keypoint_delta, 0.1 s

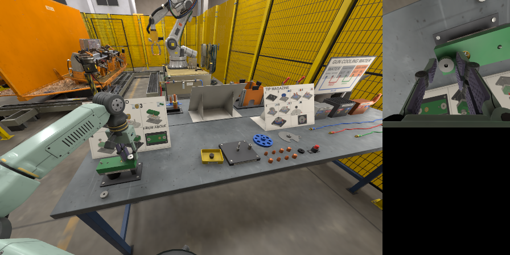R -267 419 387, 0 100 0, -100 0 9, 35. Base. Camera 535, 0 57 82, 100 0 0

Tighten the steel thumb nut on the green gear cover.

R500499500500500502500500498 B500500500
